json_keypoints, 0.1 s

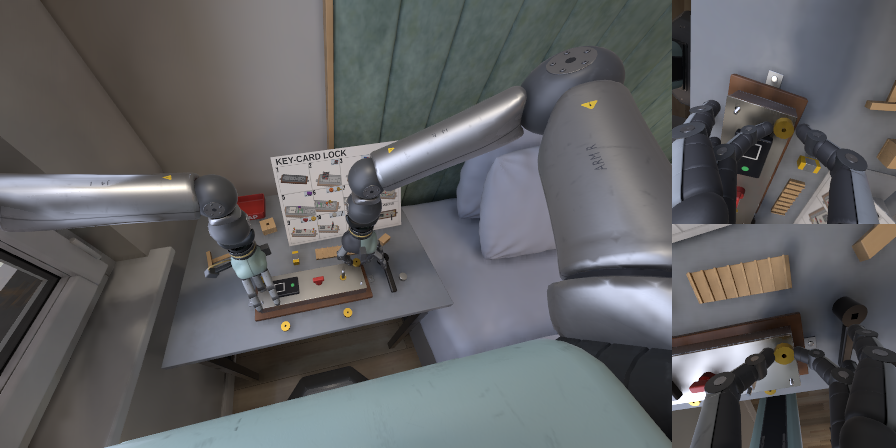R 451 -143 77, 0 -1 -100, -11 -99 1, 18, tips 0 -18 144, 23 78 145, 0 17 146, -23 78 145. L 450 136 76, 0 0 -100, 97 26 0, 26, tips 0 23 145, 23 -78 145, 0 -21 147, -23 -83 142. Base. Camera 131 -15 656, 63 -13 -77, -20 -98 0
{"right": {"points": [450.0, -141.9, 197.3, 452.6, -124.1, 77.2, 448.4, -161.5, 77.4], "thumb": [0.0, -18.4, 144.1], "index": [23.0, 77.7, 144.9], "middle": [0.0, 17.1, 145.9], "ring": [-23.0, 77.9, 144.9]}, "left": {"points": [449.9, 135.5, 196.2, 471.8, 142.0, 76.2, 427.3, 130.1, 76.2], "thumb": [0.0, 23.1, 144.8], "index": [23.0, -77.8, 144.8], "middle": [0.0, -20.6, 146.9], "ring": [-23.0, -83.1, 142.3]}, "base": [0.0, 0.0, 0.000]}

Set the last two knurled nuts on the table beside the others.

{"right": {"points": [449.9, -142.0, 197.5, 451.8, -131.6, 77.5, 449.2, -154.1, 77.6], "thumb": [0.0, -2.4, 137.1], "index": [23.0, 77.3, 145.0], "middle": [0.0, -9.9, 132.9], "ring": [-23.0, 77.5, 145.1]}, "left": {"points": [449.8, 135.3, 196.2, 472.4, 142.0, 76.1, 426.5, 129.7, 76.2], "thumb": [0.0, 24.0, 144.7], "index": [23.0, -89.8, 138.8], "middle": [0.0, -21.1, 146.9], "ring": [-23.0, -93.1, 136.3]}, "base": [0.1, -0.1, 0.000]}
